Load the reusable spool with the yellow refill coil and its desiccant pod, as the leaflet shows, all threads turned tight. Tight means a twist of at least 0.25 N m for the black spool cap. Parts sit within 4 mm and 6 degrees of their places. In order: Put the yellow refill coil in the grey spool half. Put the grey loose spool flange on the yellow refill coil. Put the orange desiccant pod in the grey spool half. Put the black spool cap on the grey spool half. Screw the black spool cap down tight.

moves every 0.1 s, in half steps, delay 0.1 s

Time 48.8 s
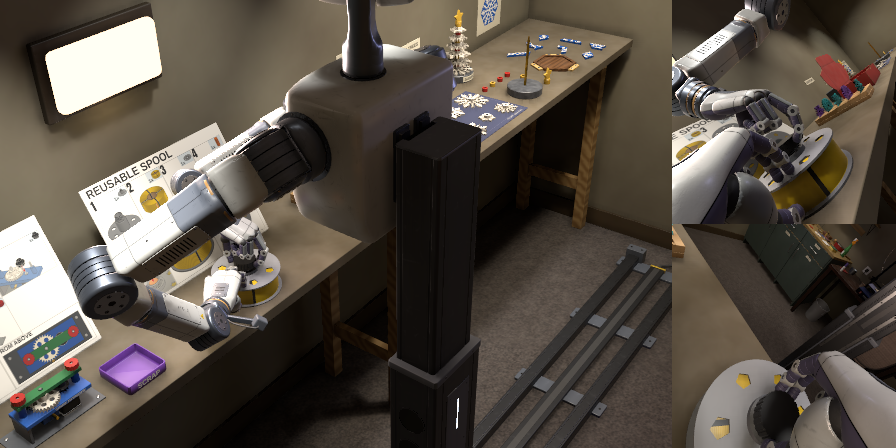C533 R432783649500600500595500469046t514516624i524577625m506577625r490540565l479539559e475710691 L430791627506573568493568427031t515476624i524430626m506430625r490460566l478461560e391712533

R502502501500624500500t502522496i499487498m500488497r500500497l501500497
R502502501500626500500r500500497l501500497
R500502500500626500500t503522496r500500497l500500498e605524563
R500502500499626502500r500500497l500500498
R500502500499624502500
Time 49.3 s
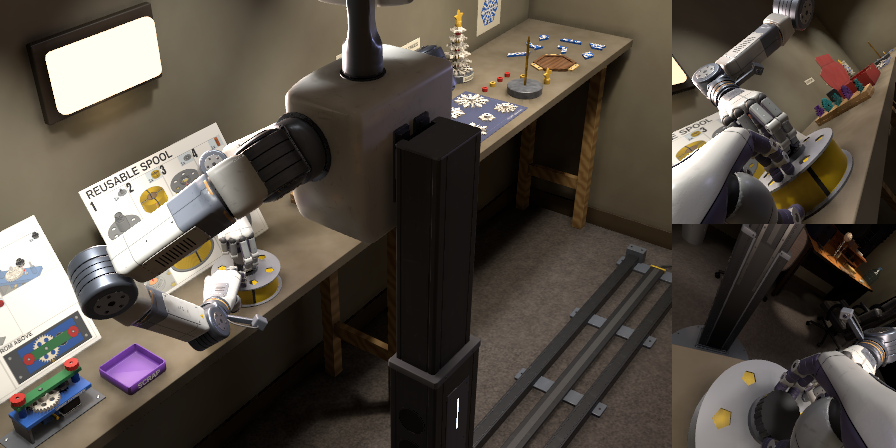C533 R432783649501600501525500403045t514516624i524576625m506576625r490540560l479539555e496716705 L430791627506574567493568427031t515476624i524430626m506430625r490460566l478461560e391712533

R502502501499622502500t504522496i498489498r500501497l500501498
R500502500499614502500
R500502500499604502500e577522509
R500502500500600500500r500501499l500501499
R501502498500598500500 Lm500507498
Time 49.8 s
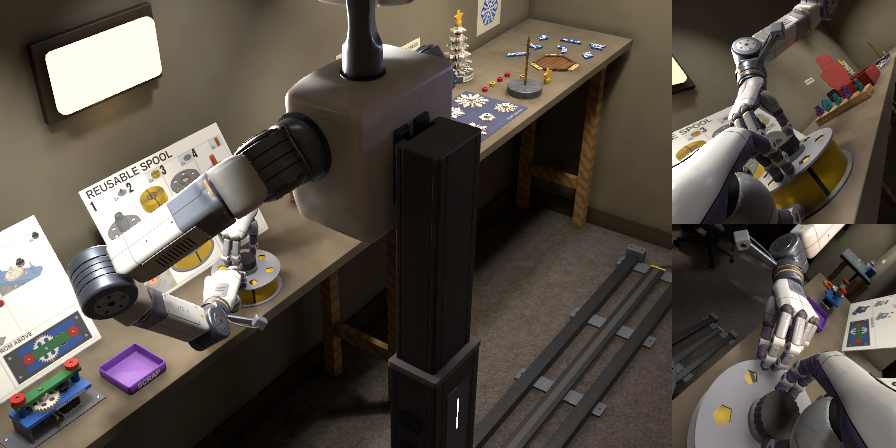C533 R432783649500600500436500423045t514516624i524576625m506576625r490541557l479540552e516721710 L430791627506574567493568427031t515476624i524430626m506430625r490460566l478461560e391712533

R501502498502600501500
R501502498502608501500r499501499l500501499
R501502498502620501500 Lm500507499
R500502500502626501500
R498502499503628499500
